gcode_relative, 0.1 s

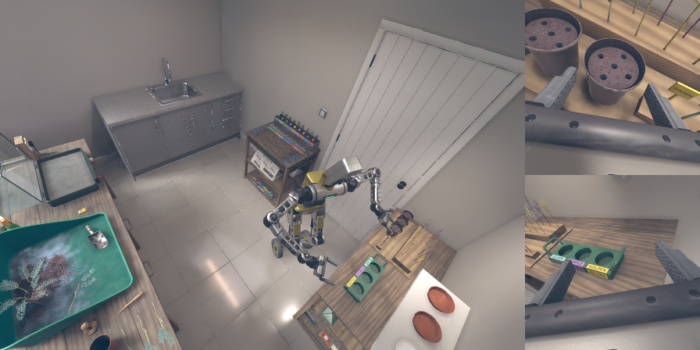R 568 -209 187, 61 75 -26, 77 -63 0, 110. L 360 524 46, 67 55 -50, 64 -77 0, 93. Base. Camera 805 -892 1475, -62 30 -73, 33 94 11

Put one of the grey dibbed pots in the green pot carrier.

T2 G91 G1 X7.1 Y6.1 Z-5.8
